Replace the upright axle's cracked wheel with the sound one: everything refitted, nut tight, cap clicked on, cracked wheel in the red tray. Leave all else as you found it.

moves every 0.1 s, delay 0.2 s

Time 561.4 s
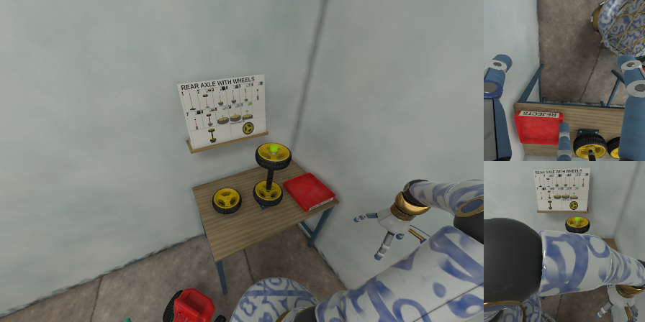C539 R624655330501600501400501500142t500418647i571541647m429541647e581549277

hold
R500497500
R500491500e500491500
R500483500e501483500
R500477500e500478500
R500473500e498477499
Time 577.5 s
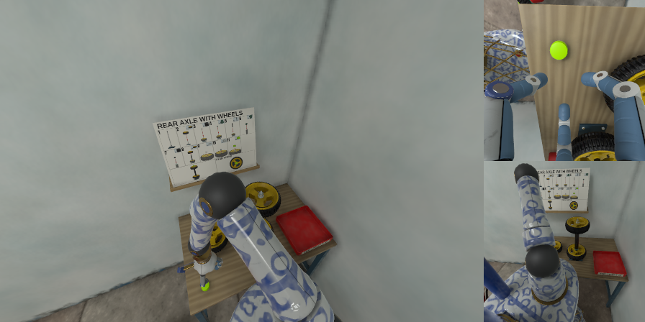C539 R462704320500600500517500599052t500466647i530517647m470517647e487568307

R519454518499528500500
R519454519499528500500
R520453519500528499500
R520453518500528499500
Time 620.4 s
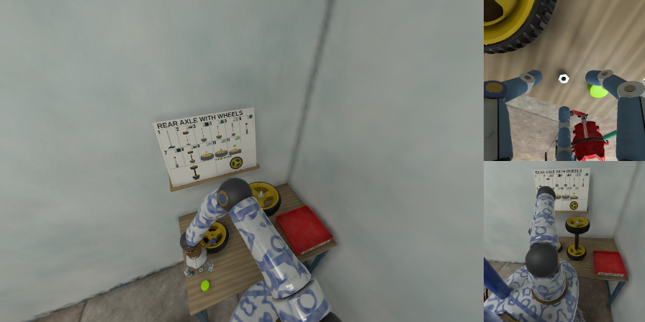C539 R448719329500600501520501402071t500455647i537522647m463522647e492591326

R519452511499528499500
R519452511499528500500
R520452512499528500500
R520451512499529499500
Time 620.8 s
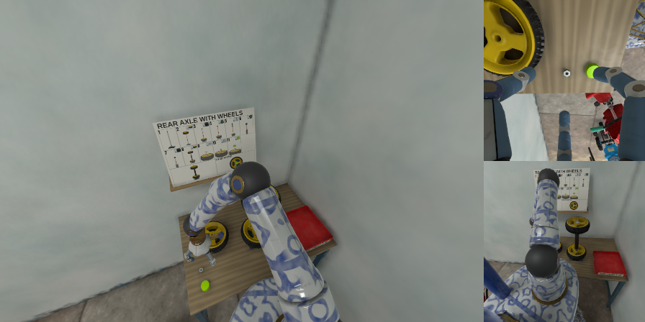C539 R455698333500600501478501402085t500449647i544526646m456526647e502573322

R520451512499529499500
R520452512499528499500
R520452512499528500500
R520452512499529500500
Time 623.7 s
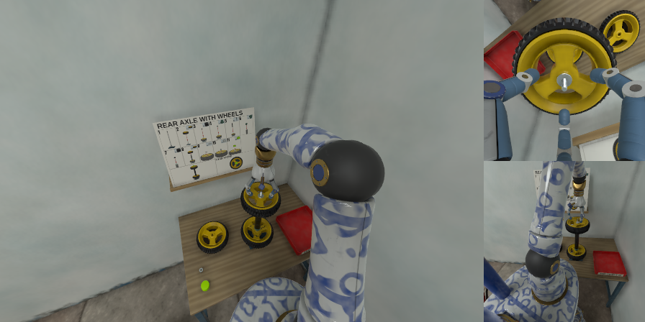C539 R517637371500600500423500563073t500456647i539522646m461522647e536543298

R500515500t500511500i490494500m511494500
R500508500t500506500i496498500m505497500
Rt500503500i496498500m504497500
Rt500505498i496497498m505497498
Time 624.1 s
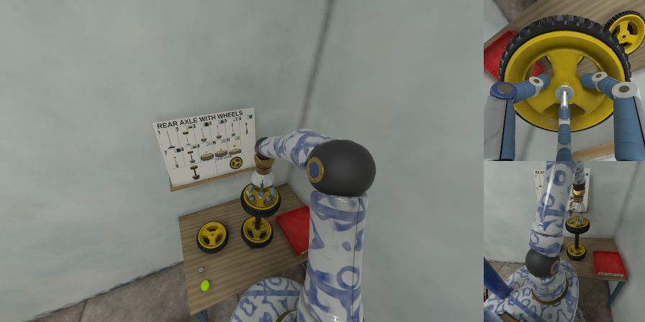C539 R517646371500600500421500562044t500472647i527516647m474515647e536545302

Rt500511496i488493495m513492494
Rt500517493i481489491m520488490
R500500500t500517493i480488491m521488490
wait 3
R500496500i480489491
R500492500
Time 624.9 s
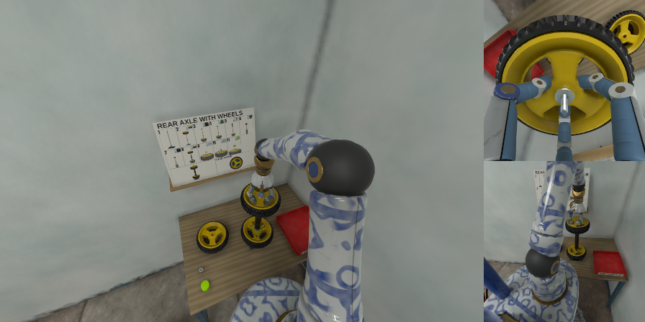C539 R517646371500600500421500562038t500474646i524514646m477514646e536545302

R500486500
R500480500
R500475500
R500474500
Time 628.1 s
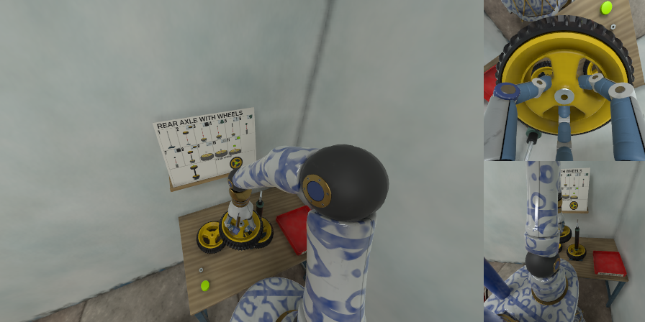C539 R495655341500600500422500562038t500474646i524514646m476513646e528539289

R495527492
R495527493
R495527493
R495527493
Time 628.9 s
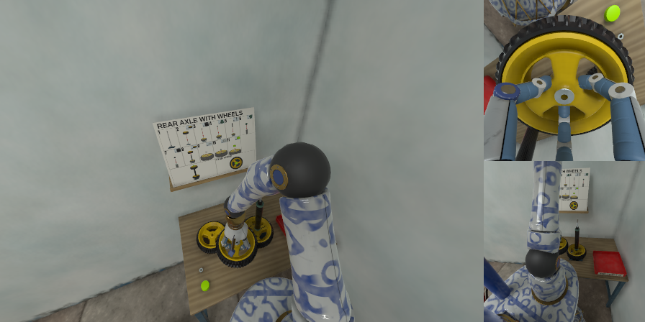C539 R491678335500600500421500562038t500474646i524514646m476513646e520548304

R495527493
R495527493
R496527493
R496527493
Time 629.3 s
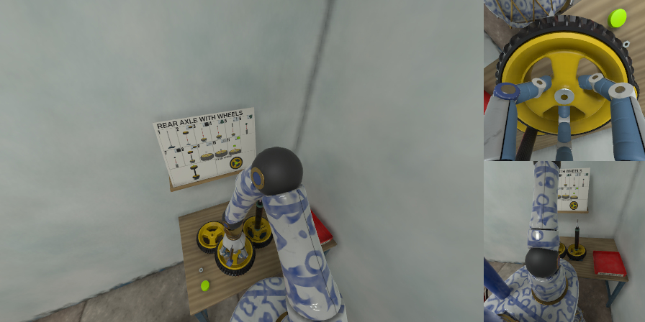C539 R489692332500600500421500561038t500474646i524514646m476513646e512555310

R496527493
R496527493
R496527494
R497527495
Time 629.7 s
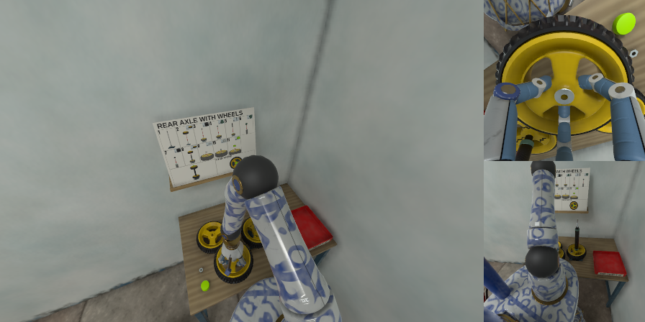C539 R487705329500600500421500561038t500474646i524514646m476513646e502564315

R499527496
R499526498t500517493i482489492m520488490
R499522499
R500516499
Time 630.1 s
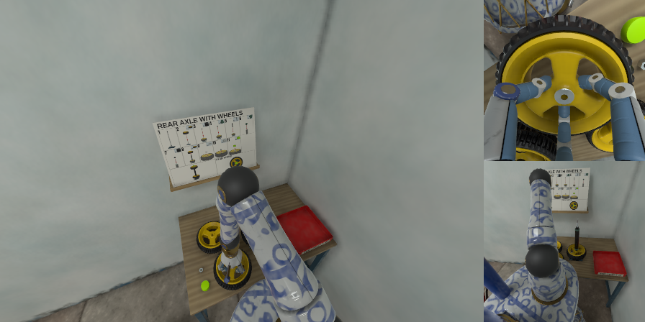C539 R486717327500600500421500561038t500474646i524514646m476513646e494574318

R500512499
R500510500
R501506500
hold
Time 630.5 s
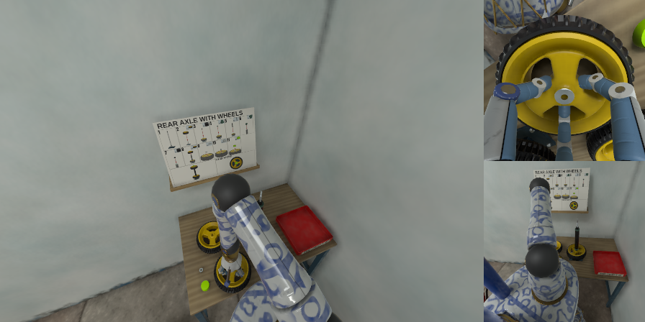C539 R485725326500600500421500561038t500474646i524514646m476514646e489582320

hold
R500501500t500509497i490494497m510494496
R500500500t500499500i499500500m501500500
Ri501500500m499500500
Rt500498500i501501500m499500500
Rt500498500i502501500m499501500
R500499501t500498500i502501500m498501500
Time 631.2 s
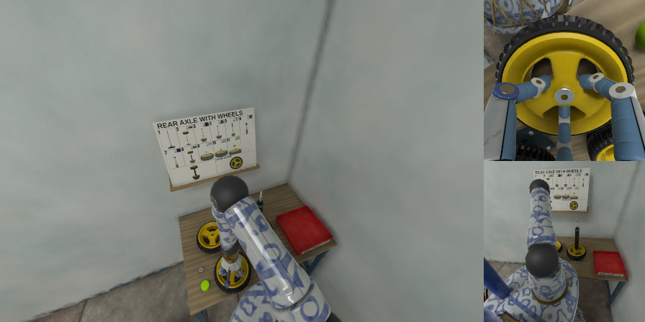C539 R485726326500600500421500561041t500472647i526515646m475515647e489583320

R500495501t500495500i504502500m496502500
R500490500i503502500m497502500
R500482500i501501500m498501500
R501474500
R503464504
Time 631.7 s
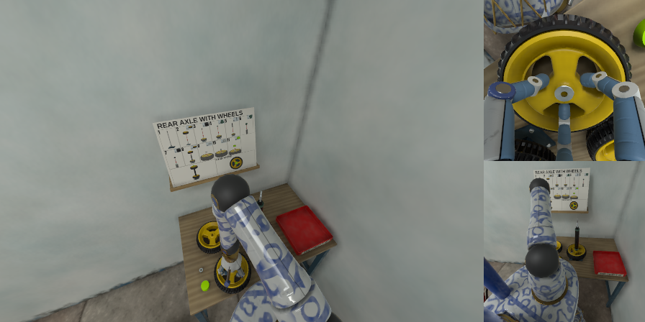C539 R485724327500600500421500561050t500468647i529516646m472516647e490581319

R505455509
R508451515
R510450517
R510450518e545468487
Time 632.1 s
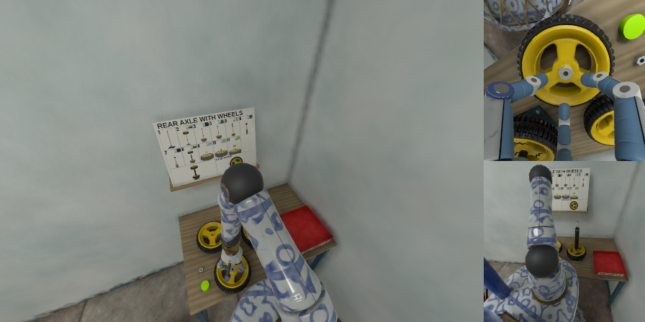C539 R487709328500600500421500561051t500466647i529517646m471517647e499568316

R510450519e542472484
R511450519e536475481
R511450519e530478478
R511450519e525481477
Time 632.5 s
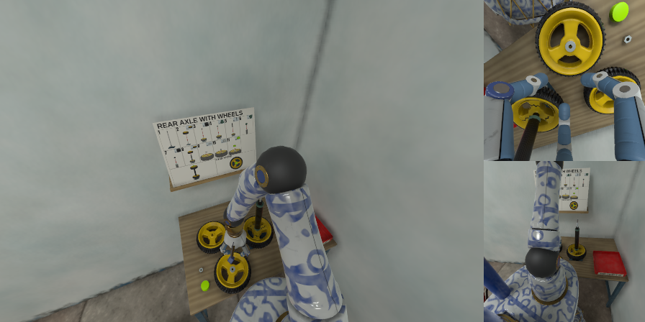C539 R491688336500600500421500561051t500466647i529517646m471517647e517553309

R512451520
R513452521
R514452521
R515453521
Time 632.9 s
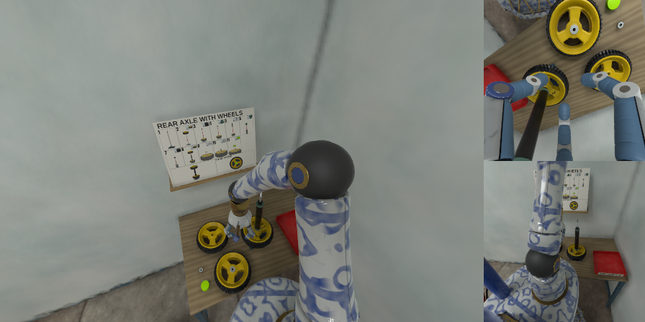C539 R496666344500600501421500561051t500466647i529517646m471517647e528544299

R516453522
R517454524
R519455524
R520458524
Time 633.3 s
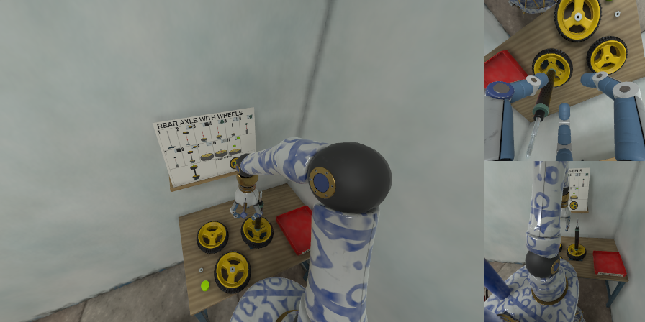C539 R502646353500600500421500561051t500466647i529517646m471517647e533540291

R520465525
R520484526
R520503524
R515516518
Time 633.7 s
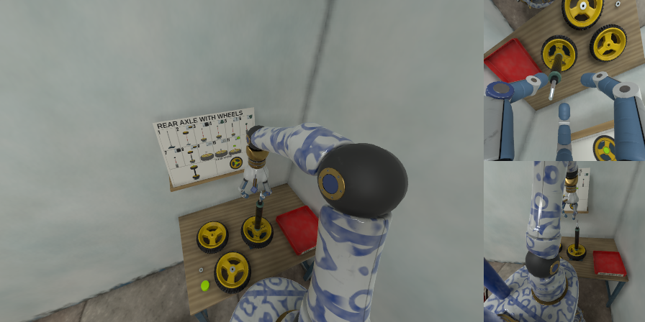C539 R510628363500600500421500561051t500466647i529517646m471517647e535539290

R509523510
R504530504
R501534501
R500530500
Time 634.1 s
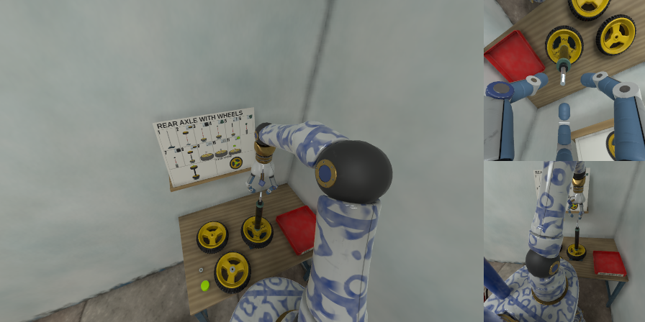C539 R517633371500600500421500561051t500466647i529517646m471517647e537543297

R500521500
R500510500
R500503500
hold
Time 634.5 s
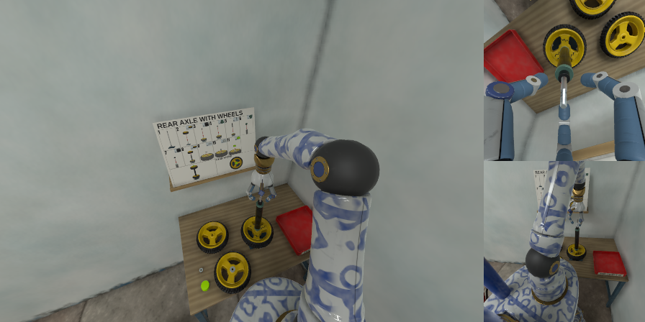C539 R517645371500600500421500561051t500466647i529517646m471517647e538546302

hold
R500509500t500506500i496497500m505497500
R501518499t500511500i491495500m510494500
R501520500t500512500i490494500m510494500
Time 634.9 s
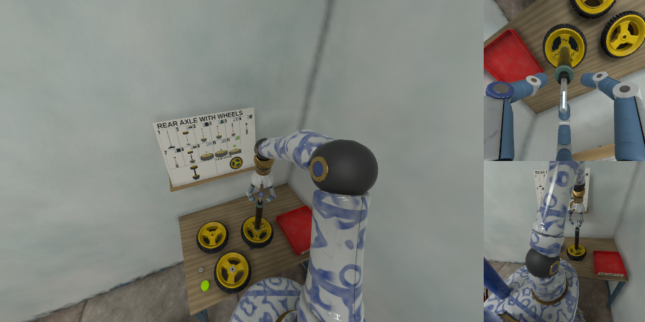C539 R517647371500600500421500561051t500467647i529517646m471517647e538546303

R500517500t500512500i490494500m511494500
R500510500t500505500i491495500m505497500
Rt500505500i496498500m505497500
Rt500502499m502499499
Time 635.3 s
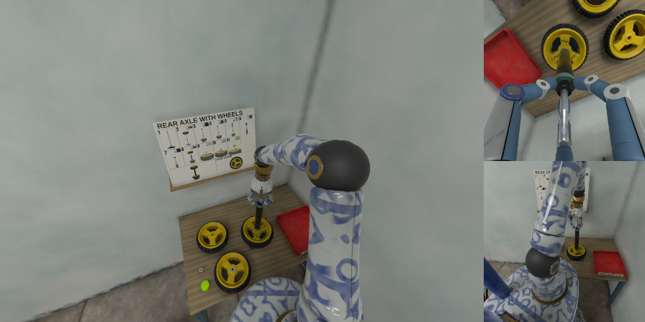C539 R517655371500600500421500561024t500481647i518511647m482510647e538548306

Rt500505498i495497497m506497497
Rt500507497i491495495m509495495
hold
Ri492495496m506496497
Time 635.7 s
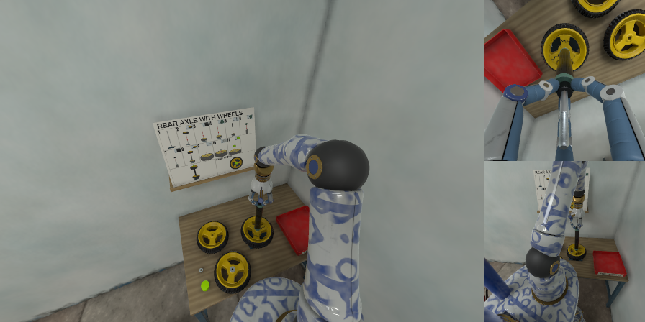C539 R517655371500600500421500561018t500484646i516509647m486508646e538548306

hold
Ri491495495m506496497
Rt500506497i491494495
R500499500m507496497
R500495500
R500489500t500507497i490494495m507495496
R500481500i492495496m507495496
R500475500
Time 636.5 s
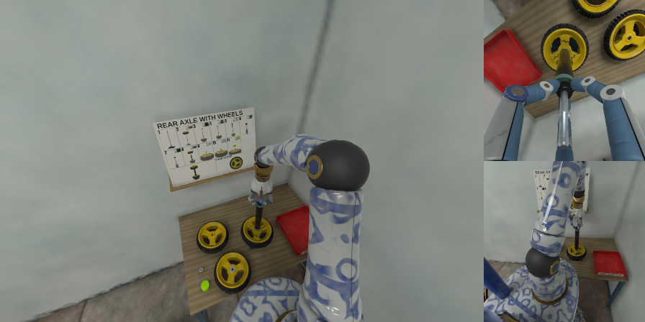C539 R517654371500600500421500561016t500484646i515509646m487508646e538548306

R500472500t500506497i494496497m505496497
R500471499m506496497
R500471500t500507497i493495496m507495496
R500471500t500508496i491494495m508494495
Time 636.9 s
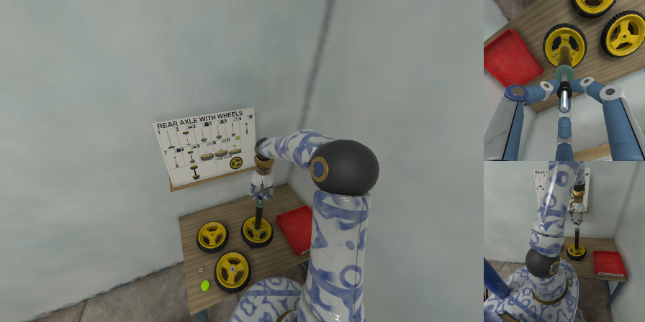C539 R517644371500600500421500561015t500484646i514509646m487508645e538545302

R500471500m509493495
R502473498
R506475492
R511479484t500507497i493495497m507495497
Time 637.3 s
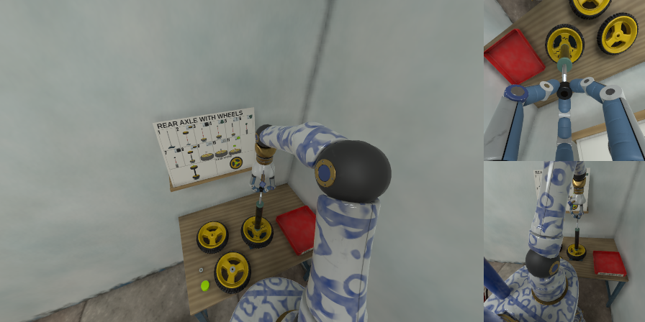C539 R517633371500600500421500561015t500485646i514508645m487508645e537543297

R515493478t500506498i495496498m505496498
R517510475
R516528476m505495497
R514540477t500507496i493495496m507494496
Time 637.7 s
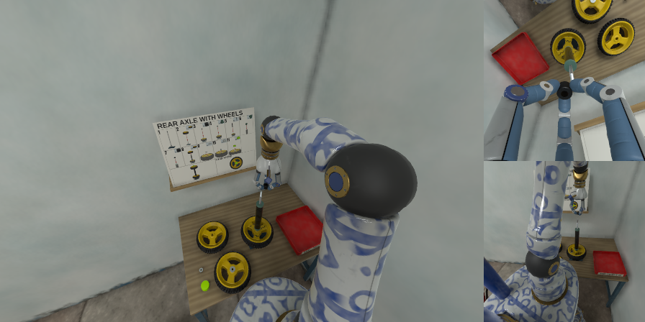C539 R521624365500600501421500561016t500484646i515509646m487508646e537539289

R513546478t500508496i492494496m508494495
R513547478t500509496i491494495m509493495
R513547479
R513548481t500509496
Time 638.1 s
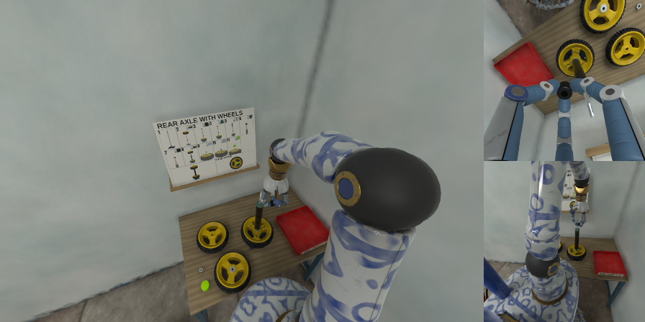C539 R528640355500600500421500561015t500485646i514509646m487508646e538538285

R511550483
R510551485
R509551487
R508551488
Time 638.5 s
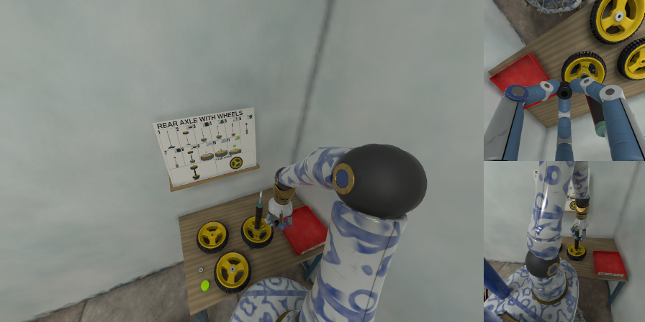C539 R533662346500600500421500561015t500485646i514508646m487507645e541540291

R507552490
R506552492
R506553493
R506553493501500500500
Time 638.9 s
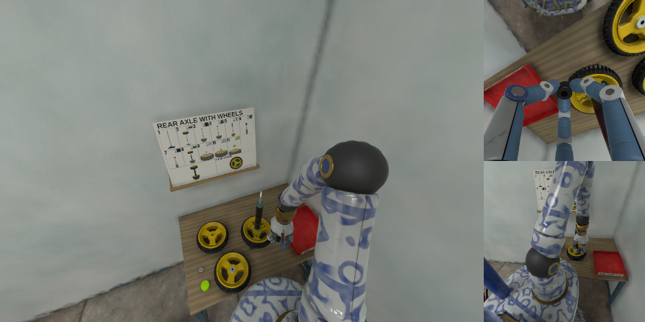C539 R537684341500600500421500561015t500485646i514508646m487507645e543549306

R506552494
R506552494i492493496
R506550494
R506547494
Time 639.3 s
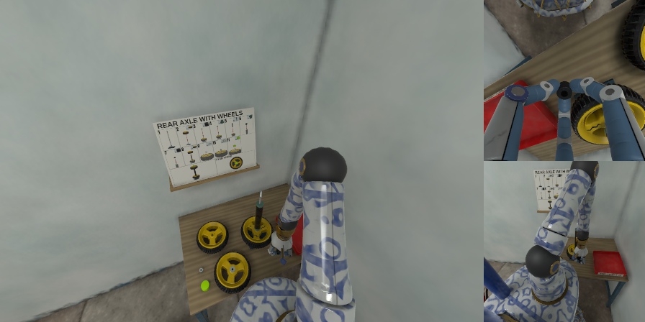C539 R539708338500600500421500561015t500485646i514508646m487507645e541565324

R504537496
R502526499
R500517500m508492495
R499512500t500508496i494495497m506493496
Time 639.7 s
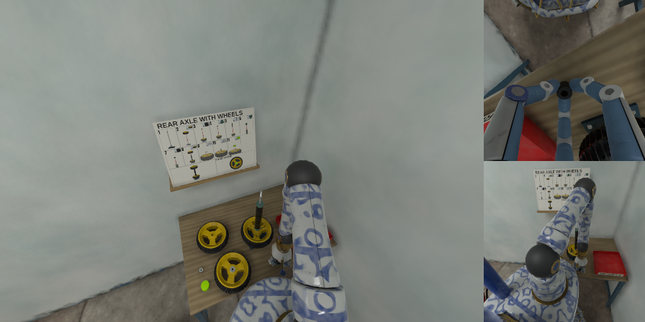C539 R542727336500600500421500561015t500485646i515508646m487507645e538584335

R500506500t500507497i495496498m504494497
Ri496496498
hold
Rt500508496i495495497m506494496
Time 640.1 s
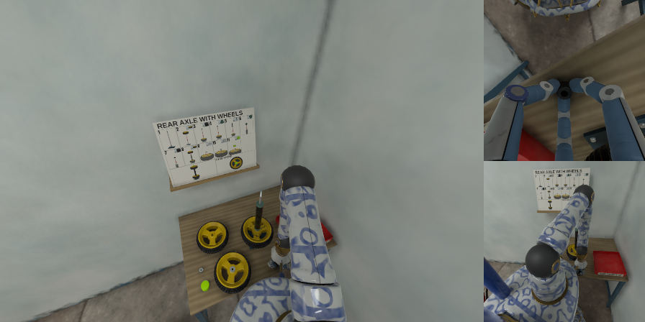C539 R542733336500600500421500561015t500484646i515508646m487507645e537589338

Rt500506497i496496498m505495497
Rt500502499i498499499m502498499
R500499500t500499500i501500500m499500500
Rt500499500i501501500m499501500
R500499500t500498500i502501500m498501500
Rt500498500i502501500m498501500
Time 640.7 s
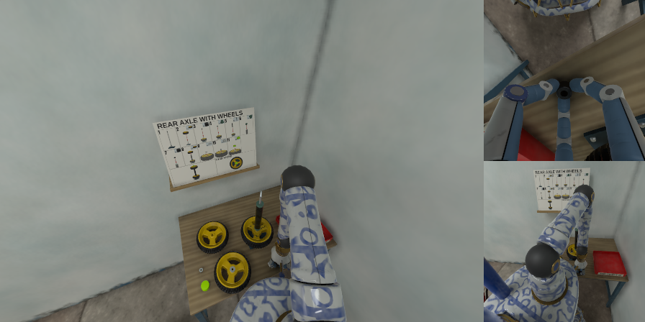C539 R542733336500600500421500561018t500483646i515509646m486507646e537589338

R500499500t500494500i505503500m495503500
R500495500t500489500i510506500m490506500
R500490500t500484500i514508500m486509500
R500482501t500482501i516509501m483510501
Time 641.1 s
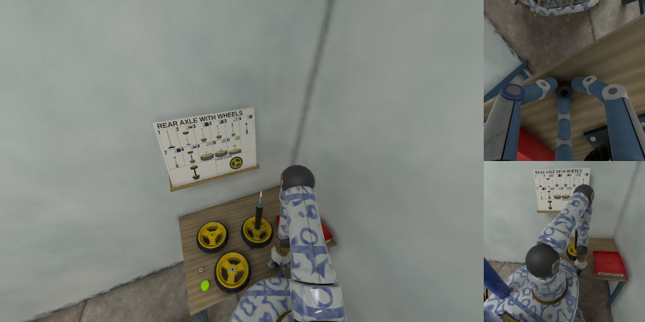C539 R542733336500600500421500561023t500480646i518510646m483509646e537589337

R500473501t500485500i513508500m486509501
R497463505i509505500
R494455508m495503500
R492450511
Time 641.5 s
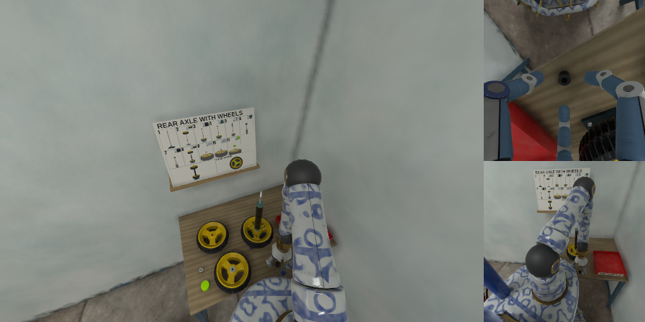C539 R542723336500600501421500561065t500459647i535520647m465520647e538581334

R491448514
R490448515
R490448515
R490448515
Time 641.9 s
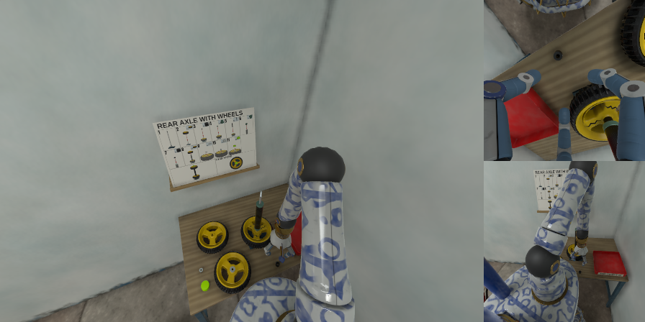C539 R538701341500600501421500561071t500456646i538522646m462522647e540562322

R490449514
R490449515
R490448515
R489448515
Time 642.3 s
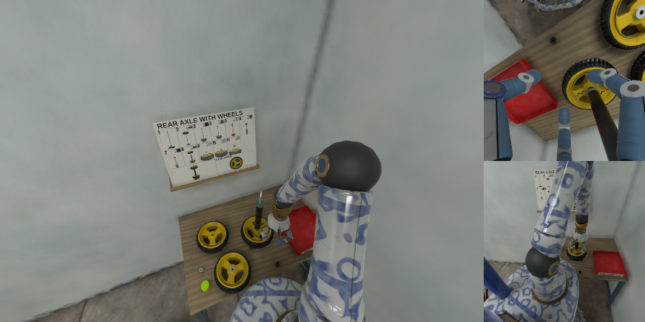C539 R534679347501600501421500561071t500456646i538522646m462522647e543549306

R489449515
R490449516
R490448516
R489448515
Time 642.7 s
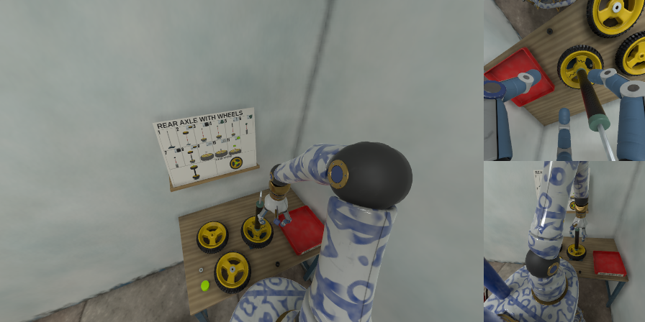C539 R529657354500600501421500561071t500456646i538522646m462522647e541541294

R489450515
R488456518499501500500
R485465522
R483484525
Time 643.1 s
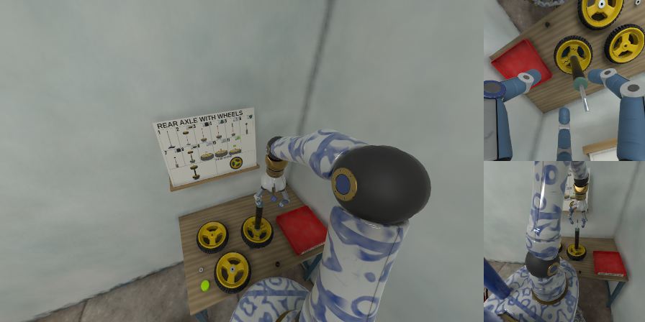C539 R525635360500600501421500561071t500456646i538522646m462522647e539538287

R483503525
R488518518
R494526508
R499533502
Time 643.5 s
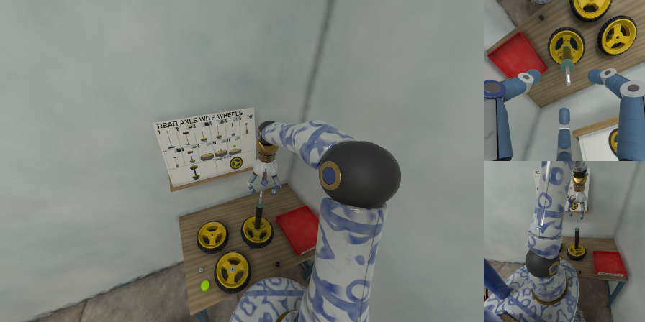C539 R519629369500600500421501562071t500456646i538522646m462522647e538541295

R500537500
R500532500
R500522500
R500511499
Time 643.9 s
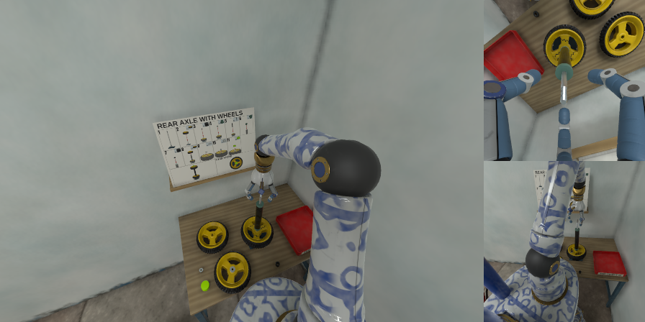C539 R517645371500600499421501562071t500456646i538522646m462522647e538545301

hold
hold
hold
R500507501t500502500i498499500m502499500
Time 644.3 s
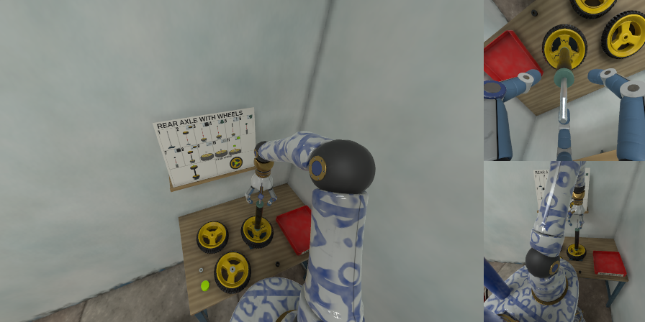C539 R517649371500600500421500562071t500456646i538522646m462522647e538547304

R500515501t500508500i493496500m507496500
R501520500t500512500i490494500m510494500
R501520500t500512500i490494500m510494500
R500518500t500512500i490494500m511494500
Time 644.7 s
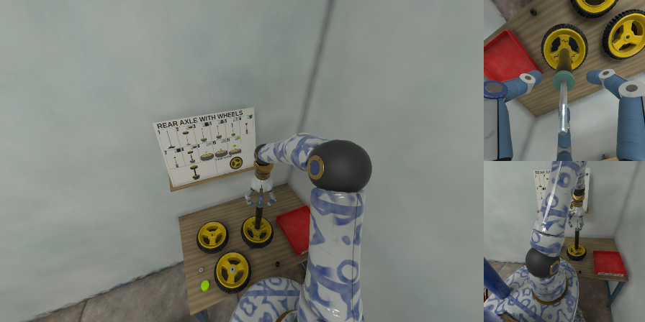C539 R517653371500600500422500562063t500461646i535520647m465520647e538548305

R500515500t500511500i490494500m511494500
R500508499t500502499i497499499m503498499
Rt500507497i490495496m510494496
Rt500503500i497498500m503498500
